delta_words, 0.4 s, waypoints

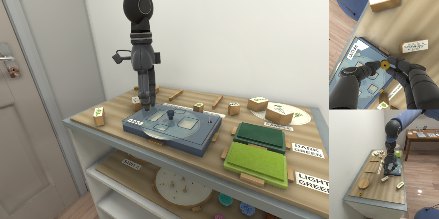R -66 205 495, 0 100 0, 0 0 100, 12, tips 0 -19 176, 15 17 177, -15 15 178. Camera 276, -2 43 90, 100 5 0

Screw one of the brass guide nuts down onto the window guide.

R left 2 down 1 away 1 cw 41 close 12t500511496i500492497m500492497
